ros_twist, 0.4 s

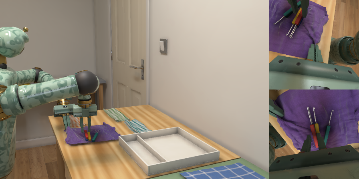R 487 -9 40, -1 0 -100, 99 -16 -1, 21. L 418 99 24, 0 -61 -79, -100 -1 1, 2. Base. Camera 189 -1307 521, 39 90 -21, 92 -40 -1

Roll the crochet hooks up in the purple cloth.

right_twist: {linear: {x: 0.033, y: -0.012, z: 0.016}, angular: {x: 0.00, y: 0.00, z: -0.18}}
right_gripper: {position: 0.021}
left_twist: {linear: {x: 0.000, y: 0.000, z: 0.000}, angular: {x: 0.00, y: 0.00, z: 0.00}}
left_gripper: {position: 0.004}
cmd_vel: {linear: {x: 0.000, y: 0.000}, angular: {z: 0.000}}
